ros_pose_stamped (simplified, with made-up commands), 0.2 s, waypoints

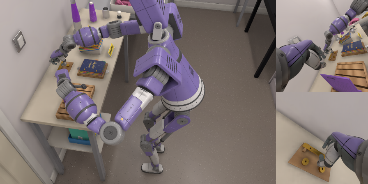R 697 -141 884, 0 0 -100, 100 -1 0, 15, tips 17 26 106, 17 68 108, 6 43 74, -10 40 66. L 518 128 1056, 24 -39 -89, -47 75 -46, 13, tips 15 -33 124, 24 -61 125, 7 -61 125, -10 -40 66. Base. Camera 27 939 2012, 8 -64 -77, -99 -15 2
right_pose: {position: {x: 0.6966, y: -0.1412, z: 0.8838}, orientation: {x: -0.709, y: -0.705, z: 0.000, w: 0.002}}
right_gripper: {position: 0.0152}
right_thumb: {thumb_x: 0.0170, thumb_y: 0.0255, thumb_z: 0.1065}
right_index: {index_x: 0.0173, index_y: 0.0680, index_z: 0.1076}
right_middle: {middle_x: 0.0060, middle_y: 0.0433, middle_z: 0.0741}
right_ring: {ring_x: -0.0100, ring_y: 0.0401, ring_z: 0.0659}
left_pose: {position: {x: 0.5183, y: 0.1276, z: 1.0561}, orientation: {x: -0.269, y: 0.934, z: -0.226, w: 0.065}}
left_gripper: {position: 0.0130}
left_thumb: {thumb_x: 0.0147, thumb_y: -0.0331, thumb_z: 0.1240}
left_index: {index_x: 0.0243, index_y: -0.0611, index_z: 0.1254}
left_middle: {middle_x: 0.0065, middle_y: -0.0611, middle_z: 0.1252}
left_ring: {ring_x: -0.0098, ring_y: -0.0400, ring_z: 0.0658}
base: {forward: 0.0000, left: 0.0000, turn_left: 0.000}

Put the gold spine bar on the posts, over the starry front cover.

right_pose: {position: {x: 0.6966, y: -0.1412, z: 0.8688}, orientation: {x: -0.709, y: -0.705, z: 0.000, w: 0.002}}
right_thumb: {thumb_x: 0.0170, thumb_y: 0.0253, thumb_z: 0.1066}
right_index: {index_x: 0.0166, index_y: 0.0676, index_z: 0.1078}
right_middle: {middle_x: 0.0059, middle_y: 0.0434, middle_z: 0.0736}
right_ring: {ring_x: -0.0100, ring_y: 0.0400, ring_z: 0.0660}
left_pose: {position: {x: 0.5185, y: 0.1275, z: 1.0564}, orientation: {x: -0.269, y: 0.934, z: -0.226, w: 0.065}}
left_thumb: {thumb_x: 0.0148, thumb_y: -0.0334, thumb_z: 0.1240}
left_index: {index_x: 0.0243, index_y: -0.0612, index_z: 0.1254}
left_middle: {middle_x: 0.0065, middle_y: -0.0603, middle_z: 0.1252}
left_ring: {ring_x: -0.0098, ring_y: -0.0401, ring_z: 0.0656}
base: {forward: -0.0002, left: 0.0000, turn_left: 0.000}
